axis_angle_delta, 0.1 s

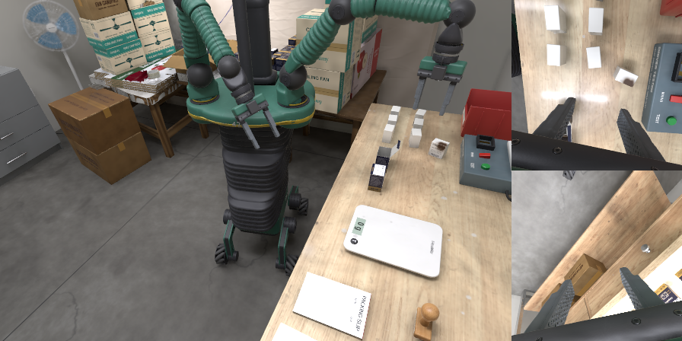R 370 155 273, 23 46 -86, -65 73 21, 70. L 264 653 355, 7 -5 -100, 39 92 -1, 64. Base. Camera 1227 389 852, -74 -25 -62, -24 97 -9

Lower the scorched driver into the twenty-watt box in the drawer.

right position: -0.2 3.8 -4.0; rotation: 0.45 -0.52 0.73 10.3
left position: -0.1 2.4 -2.3; rotation: -0.10 -0.29 -0.95 4.7
base: 0.0 0.0 0.0
